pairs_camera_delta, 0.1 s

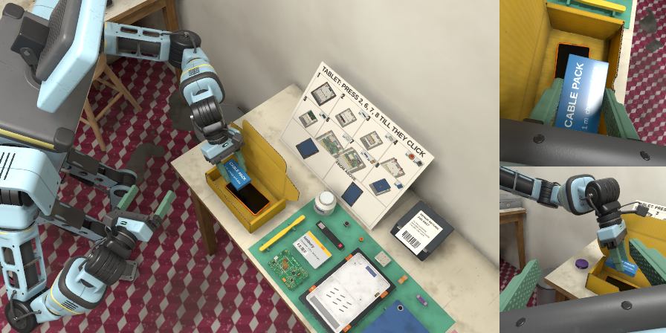R -248 68 1150, 39 -76 52, 86 9 -50, 110. L -42 19 1317, 34 79 51, -79 53 -30, 48. Base. Camera 1261, 0 -50 -86

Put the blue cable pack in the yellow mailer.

R: position x=+0 y=+0 z=+0 rotation rx=+0.1 ry=-0.1 rz=+0.1 | L: position x=+5 y=+3 z=+11 rotation rx=+0.0 ry=-0.1 rz=-0.1 grip=-10 | base forward=+0 left=+0 turn_left=+0.0
